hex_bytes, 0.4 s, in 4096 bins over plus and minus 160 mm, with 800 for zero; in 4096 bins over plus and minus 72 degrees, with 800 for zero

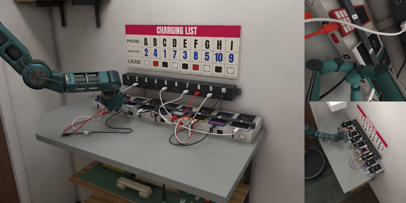R -138 437 1200, 38 61 69, 91 -40 -15, 10, tips 0 -13 136, -9 -5 123, -14 8 137. Base. Camera 491, -1 33 95, 100 3 0

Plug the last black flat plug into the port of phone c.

820807814800800800FFF8008008008088018148048057F0800800800
